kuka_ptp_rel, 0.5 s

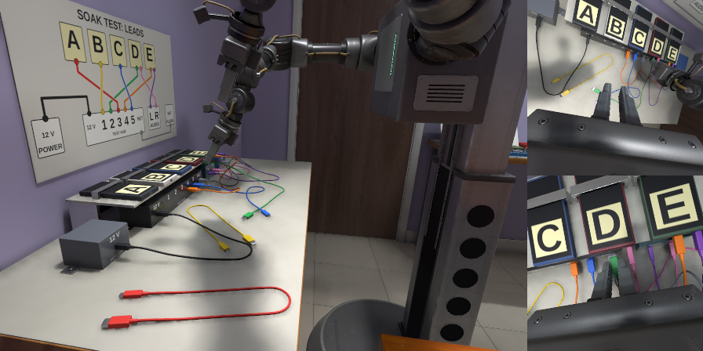R joints 91 -1 -111 80 -65 -25 -9, 632 -14 98, 50 0 -87, -1 -100 0, 11. L joints 113 51 -93 129 -71 0 -6, 502 236 304, 39 -28 -87, 0 -95 31, 14. Torso joints 729. Base. Camera 314 873 321, 15 -95 -29, -99 -16 2

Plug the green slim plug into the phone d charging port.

R: PTP_REL {A1 -0.35, A2 -0.63, A3 -0.39, A4 -4.96, A5 2.01, A6 2.00, A7 -4.16}
R: GRIP(5.6)
L: PTP_REL {A1 -0.27, A2 -0.07, A3 -0.11, A4 -0.62, A5 0.14, A6 -0.01, A7 -0.57}
SET_base({forward -0.4, left 0.0, turn_left -0.04})
